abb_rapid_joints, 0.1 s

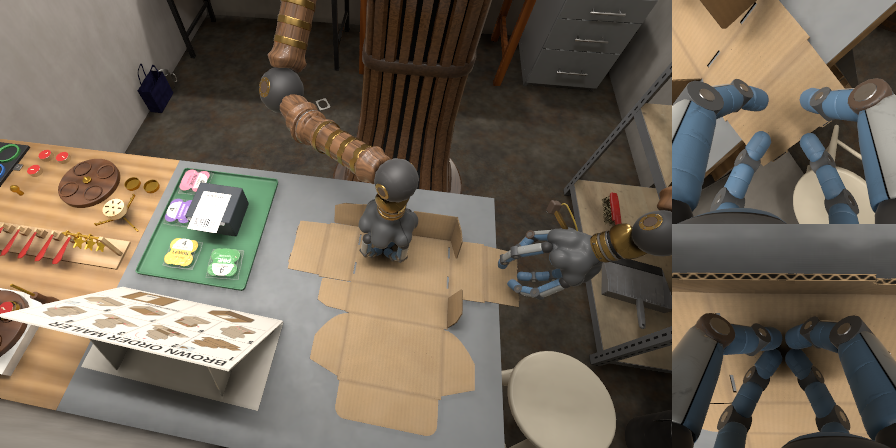R joints 27 37 -73 93 36 -103 6, 627 -30 16, 0 -1 -100, 71 70 -1, 13, tips 0 -16 174, 16 -1 174, 0 16 174, -16 0 174. L joints 63 73 -115 86 114 -52 9, 647 281 34, 0 -60 -80, -100 1 0, 50, tips 0 35 179, 35 0 179, 0 -35 179, -40 0 180. Torso joints 412. Base. Camera 1058 -46 862, -49 -12 -86, -17 98 -4
T_ROB_R: MoveAbsJ [27.1,37.4,-73.0,93.0,36.4,-103.0,6.3], vmax, fine, tool0;
T_ROB_R: g_MoveTo 12.9;
T_ROB_R: Set_thumb [0.0,-16.4,173.9];
T_ROB_R: Set_index [16.2,-0.7,174.2];
T_ROB_R: Set_middle [-0.2,16.1,174.1];
T_ROB_R: Set_ring [-16.4,-0.4,174.2];
T_ROB_L: MoveAbsJ [63.2,73.4,-114.5,86.5,113.5,-52.4,8.6], vmax, fine, tool0;
T_ROB_L: g_MoveTo 50.0;
T_ROB_L: Set_thumb [0.0,35.1,178.8];
T_ROB_L: Set_index [34.6,0.1,178.9];
T_ROB_L: Set_middle [-0.1,-34.5,179.0];
T_ROB_L: Set_ring [-39.6,-0.1,180.4];
Set_torso [412.5];
Set_base [0.0,0.0,0.0];

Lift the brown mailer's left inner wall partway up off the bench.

T_ROB_R: MoveAbsJ [27.4,36.8,-73.4,92.5,36.0,-101.9,5.9], vmax, fine, tool0;
T_ROB_R: g_MoveTo 41.4;
T_ROB_R: Set_thumb [0.0,-33.8,181.9];
T_ROB_R: Set_index [29.1,0.4,180.1];
T_ROB_R: Set_middle [-0.2,29.0,180.1];
T_ROB_R: Set_ring [-29.3,0.1,180.2];
T_ROB_L: MoveAbsJ [62.6,73.2,-114.5,87.2,113.1,-51.7,9.9], vmax, fine, tool0;
T_ROB_L: g_MoveTo 50.1;
T_ROB_L: Set_thumb [0.0,35.0,178.8];
T_ROB_L: Set_index [34.7,0.1,178.9];
T_ROB_L: Set_middle [-0.1,-34.6,178.9];
T_ROB_L: Set_ring [-33.6,-0.2,178.9];
Set_torso [411.6];
